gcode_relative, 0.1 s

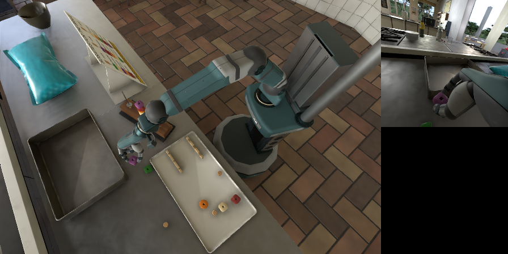R 758 226 120, 12 43 -90, 97 -26 0, 17, tips 15 23 124, 15 67 125, 7 45 63. Camera 583 477 810, -9 -43 -90, -97 23 -1

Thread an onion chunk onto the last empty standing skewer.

G91 G1 X0.7 Y-22.5 Z9.7 A0.2 B0.3 C-1.9 S2.0
